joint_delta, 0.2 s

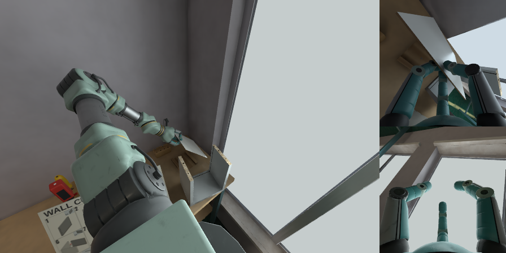R joints 16 41 -53 128 46 -136 50, 399 -300 893, 50 -43 -75, 61 79 -5, 50, tips 0 -33 147, 29 17 147, -28 16 147. L joints 25 111 -77 109 -109 -6 21, 335 598 1020, 67 -3 -74, 74 -10 67, 0, tips 0 10 145, 4 -3 145, -5 -2 145. Torso joints 497. Base. Head 57 36. Camera 71 75 1548, 44 68 -59, 84 -55 0

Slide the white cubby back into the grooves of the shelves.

R499500500501500498501499t500500501i501500500m500501500 L629492496524313713492559t500461466i459524444m541523443 B500500500 E499500
